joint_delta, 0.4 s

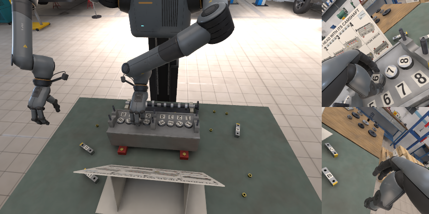R joints 85 99 -126 100 -123 13 -121, 473 -458 185, 1 1 -100, 99 -17 0, 61, tips 16 8 124, 27 85 125, 6 85 125, -13 40 66. L joints 85 17 -105 97 -140 72 -63, 423 -80 139, 2 0 -100, -100 1 -2, 27, tips 17 -26 123, 26 -70 125, 6 -70 124, -14 -42 56. Torso joints 831. Base. Camera 917 85 704, -72 -8 -69, -9 100 -2

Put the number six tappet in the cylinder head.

R500500500500500500500501t500500500i500500500m500500500r500500499 L495495497494496498502485t501494499i500503499m500503499r500500500 B500500500
